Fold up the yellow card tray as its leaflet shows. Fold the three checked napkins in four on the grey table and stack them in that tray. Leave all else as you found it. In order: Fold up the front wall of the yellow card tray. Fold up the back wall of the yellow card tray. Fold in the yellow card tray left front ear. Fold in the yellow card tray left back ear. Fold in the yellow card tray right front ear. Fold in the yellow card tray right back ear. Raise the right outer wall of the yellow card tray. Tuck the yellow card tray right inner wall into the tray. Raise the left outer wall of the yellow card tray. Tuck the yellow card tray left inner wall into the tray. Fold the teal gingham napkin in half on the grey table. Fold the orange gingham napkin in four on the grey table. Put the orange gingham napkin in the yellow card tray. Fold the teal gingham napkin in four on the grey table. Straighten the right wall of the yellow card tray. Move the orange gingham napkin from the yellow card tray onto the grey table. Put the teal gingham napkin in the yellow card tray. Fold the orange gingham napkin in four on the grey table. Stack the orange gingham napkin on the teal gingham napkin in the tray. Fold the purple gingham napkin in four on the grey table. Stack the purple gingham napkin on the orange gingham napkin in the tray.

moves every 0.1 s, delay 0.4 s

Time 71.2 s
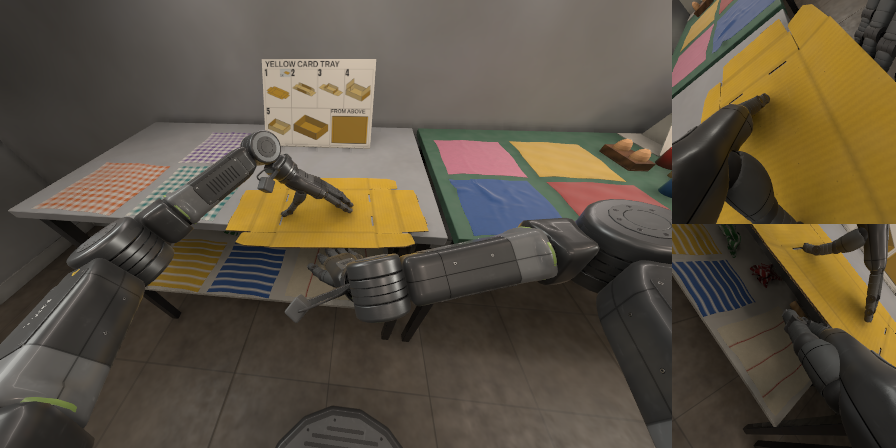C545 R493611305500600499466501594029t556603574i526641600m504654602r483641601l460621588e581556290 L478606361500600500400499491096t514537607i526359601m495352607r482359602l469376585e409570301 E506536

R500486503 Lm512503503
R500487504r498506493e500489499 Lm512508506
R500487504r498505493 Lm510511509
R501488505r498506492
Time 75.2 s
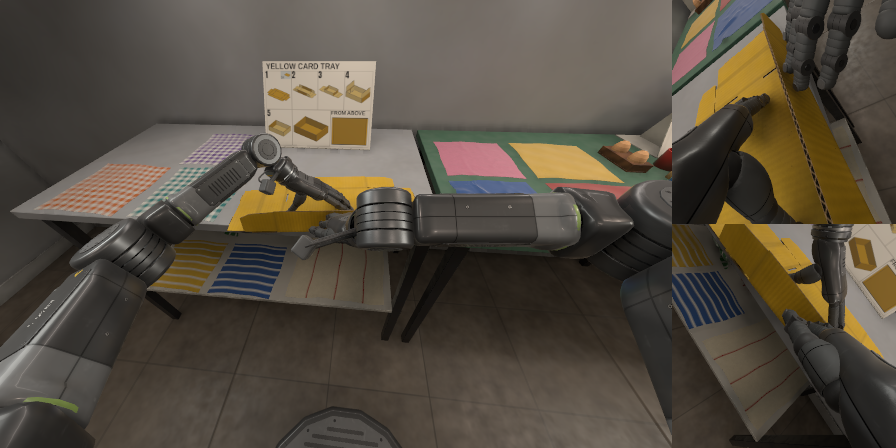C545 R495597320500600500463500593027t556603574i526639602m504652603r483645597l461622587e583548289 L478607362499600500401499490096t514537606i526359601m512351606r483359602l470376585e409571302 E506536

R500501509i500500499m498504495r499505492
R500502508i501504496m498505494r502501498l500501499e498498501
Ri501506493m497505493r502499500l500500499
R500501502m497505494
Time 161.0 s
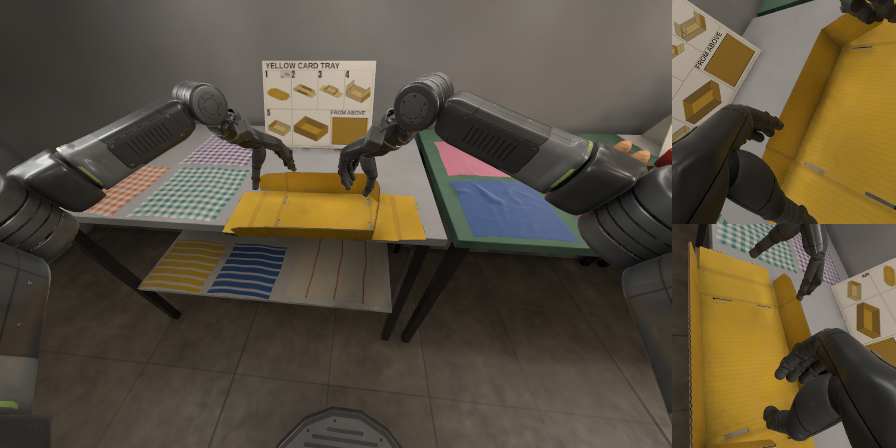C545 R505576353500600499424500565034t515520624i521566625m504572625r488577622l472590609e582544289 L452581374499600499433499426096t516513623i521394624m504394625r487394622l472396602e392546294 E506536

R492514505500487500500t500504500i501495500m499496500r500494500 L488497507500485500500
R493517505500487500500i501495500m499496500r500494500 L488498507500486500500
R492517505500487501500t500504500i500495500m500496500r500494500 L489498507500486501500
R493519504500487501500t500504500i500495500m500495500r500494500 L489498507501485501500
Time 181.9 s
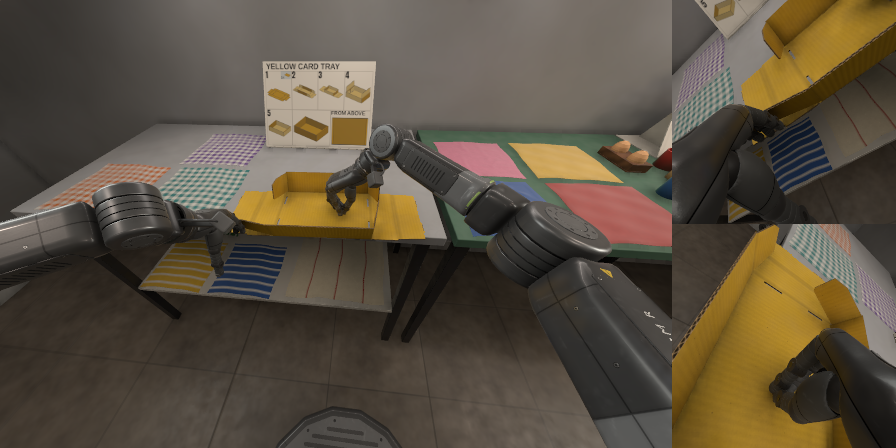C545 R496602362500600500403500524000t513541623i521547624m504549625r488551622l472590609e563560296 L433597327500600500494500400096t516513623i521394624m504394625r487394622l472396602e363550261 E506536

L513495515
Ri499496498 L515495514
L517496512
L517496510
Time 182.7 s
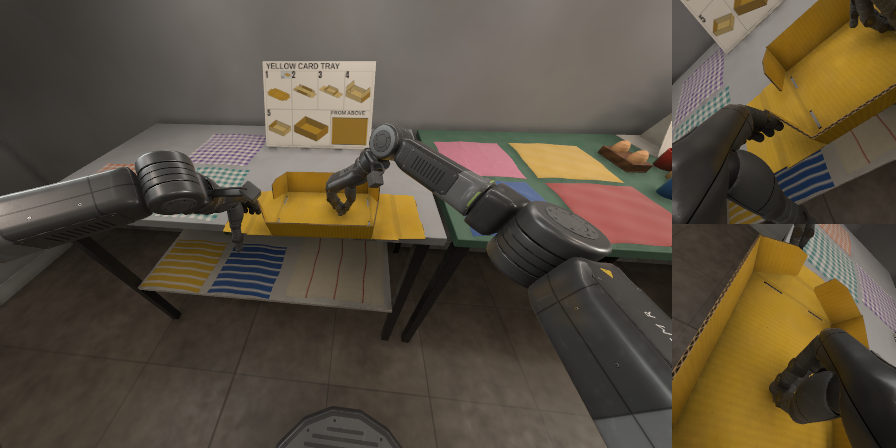C545 R496602362500600500403500524000t513541623i521547624m504549625r488551622l472590609e563560296 L441593340500600500494500400096t516513623i521395624m504394625r487394622l472396602e371546274 E506536

L518500500i501500500
L517500498i500502501
L517501496i500504501
L516501495i500505502e510494509
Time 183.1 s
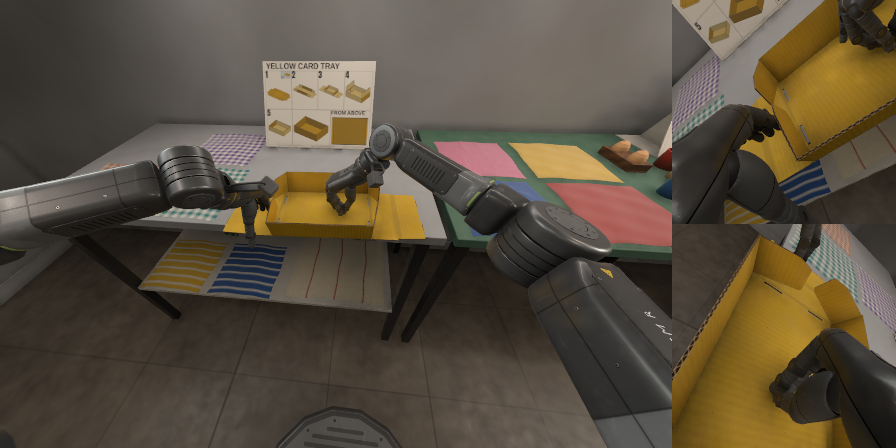C545 R496602361500600500403500524000t513541623i521547624m504549625r488551622l472590609e563560296 L448592341500600500494500400096t515513623i521394624m504394625r487394622l472396602e375546279 E506536

L516502493i500507502e510496509
L515501491i500507502e509498508
L514503489i500505501e508499507
L512502489i500504501e505499505
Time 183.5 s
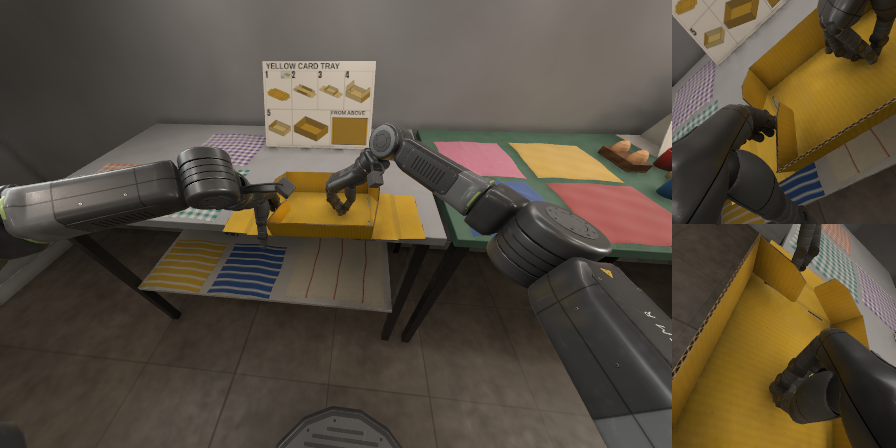C545 R496602361500600500403500524000t513541623i521547624m504549625r488551622l472590609e563560296 L455593340500600500494500400096t515513623i521397624m504394625r487394622l472396602e379545284 E506536

L510503487
L509504487
L506502491
L502500497i500501500
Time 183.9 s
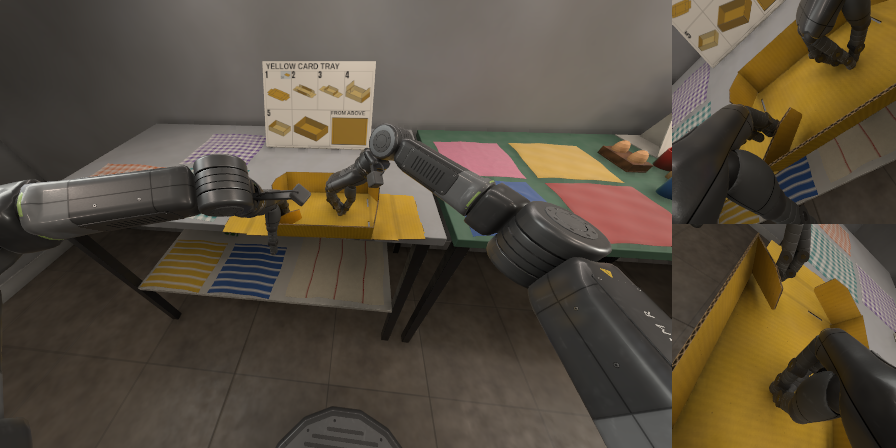C545 R496602361500600500403500524000t513541623i521547624m504549625r488551622l472590609e563560296 L460594337500600500494500400096t516513623i521403626m504394625r487394622l472396602e383544287 E506536

L497498505i500499500
L492496512
L486495516
L481495517i500499499
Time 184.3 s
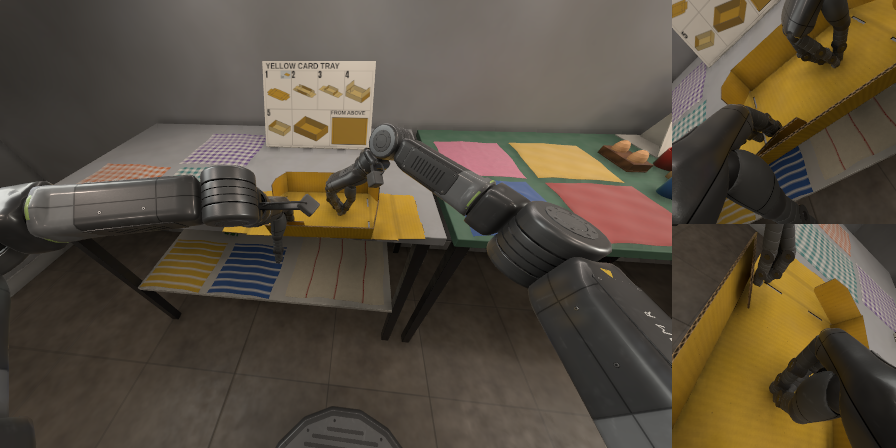C545 R496601361500600500403500524000t513541623i521547624m504549625r488551622l472590609e563560296 L463595333500600500494500400096t516513623i521404627m504394625r487394622l472396602e384544289 E506536

L477495515i500496499
L474497512i500493498
L473498507i500493498
L473500502
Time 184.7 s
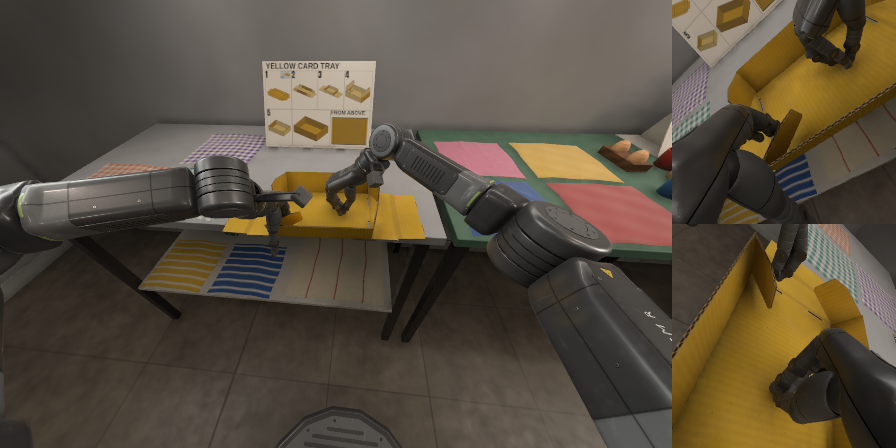C545 R496601361500600500403500524000t513541623i521547624m504549625r488551622l472590609e563560296 L459593337500600500494500400096t515513623i521403627m504394625r487394622l472396602e383544287 E506536

L476501498
L479501495e488498483
L487496496e493496489
L494489498
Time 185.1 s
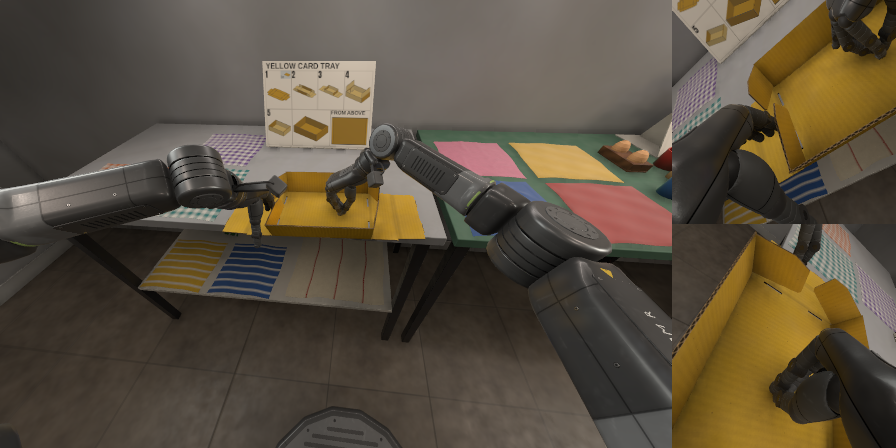C545 R496601361500600500403500524000t513541623i521547624m504549625r488551622l472590609e563560296 L449592341500600500494500400096t515513623i521396624m504394625r487394622l472396602e377545282 E506536

L498482500
L497475500
L497473500
L497473500
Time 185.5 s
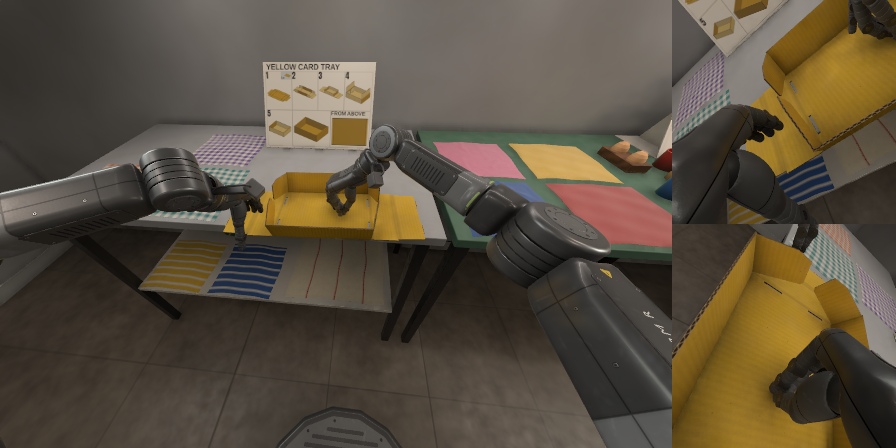C545 R496602362500600500403500524000t513541623i521547624m504549625r488551622l472590609e563560296 L442592340500600500494500400096t515513623i521395624m504394625r487394622l472396602e372546275 E506536

L498479500
L499484500
L499492500
hold
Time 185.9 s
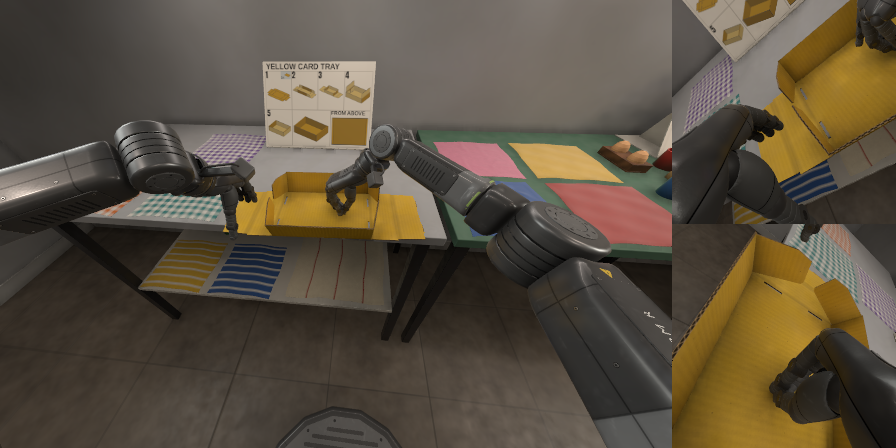C545 R496602362500600500403500524000t513541623i521547624m504549625r488551622l472590609e563560296 L440582340500600500494500400096t515513623i521395624m504394625r487394622l472396602e371543274 E506536

hold
hold
Li501494498
Li502494498
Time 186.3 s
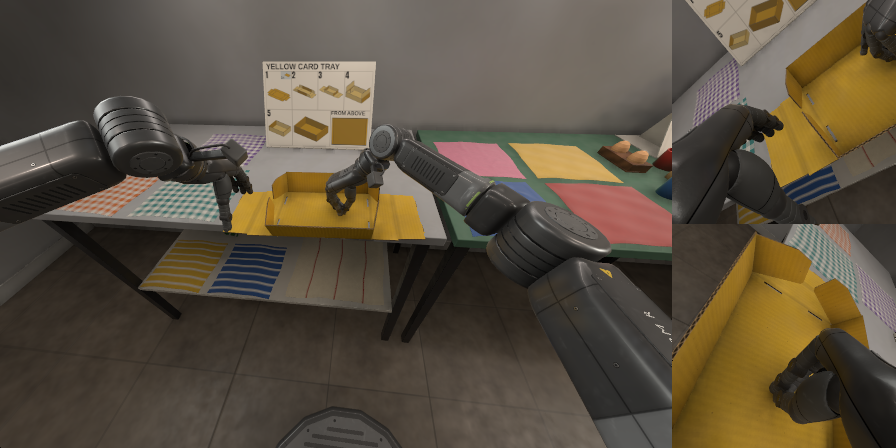C545 R496602362500600500403500524000t513541623i521547624m504549625r488551622l472590609e563560296 L440577339500600500494500400096t515513623i521395624m504394625r487394622l472396602e371541274 E506536

Li503497499
Li502498499
Li501498499
hold
Li500497499
hold
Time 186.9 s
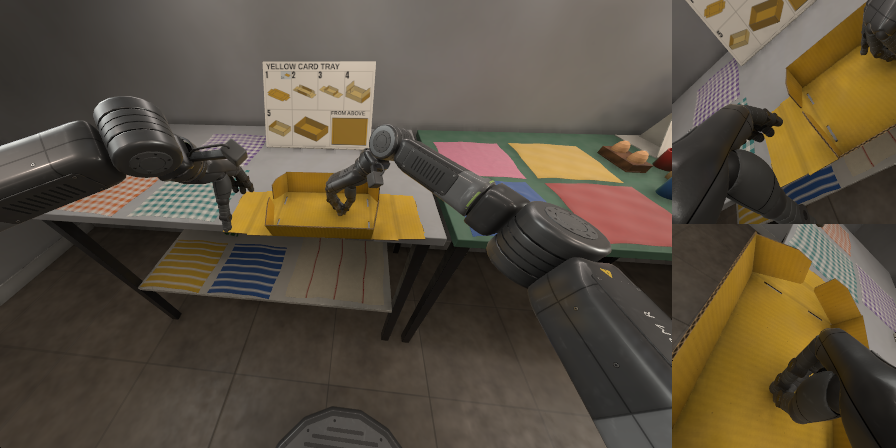C545 R496602362500600500403500524000t513541623i521547624m504549625r488551622l472590609e563560296 L440577339500600500494500400096t515513623i523390622m504394625r487394622l472396602e371542274 E506536

Li500498499
Li500498499
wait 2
L497502498500501500500i501494496
L493504494501503500500i501494496
L487507491501505500500i501494496
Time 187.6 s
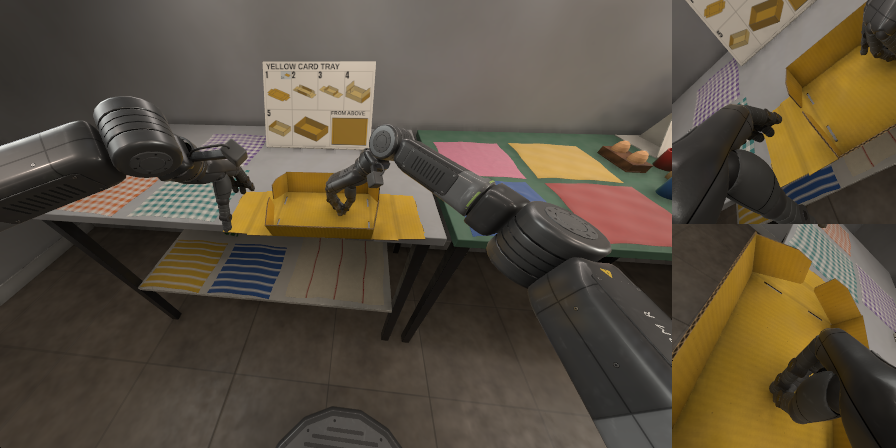C545 R496602362500600500403500524000t513541623i521547624m504549625r488551622l472590609e563560296 L440577339500600500494500400096t516513623i524386621m504394625r487394622l472396602e371542274 E506536

L484509488501507500500i500494496
L482512487501508500500i500494496
L481513485502509499500i500494496
L479513485502509499500i501494496
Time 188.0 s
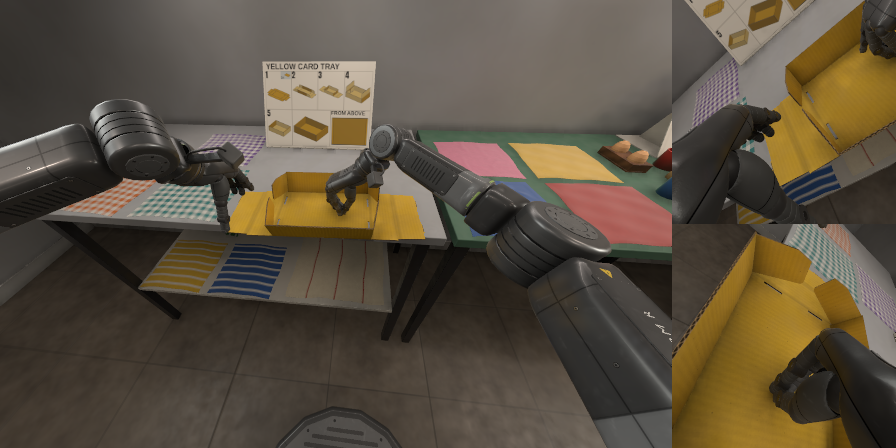C545 R496602362500600500403500524000t513541623i521547624m504549625r488551622l472590609e563560296 L438578338500600501492501400096t516513623i524383619m504394625r487394622l472396602e370542272 E506536

L479512485502509499500i501494496
L479512485501509500500i501494496
L479513486501509500500i501494496
L480513485501509500500i500494496
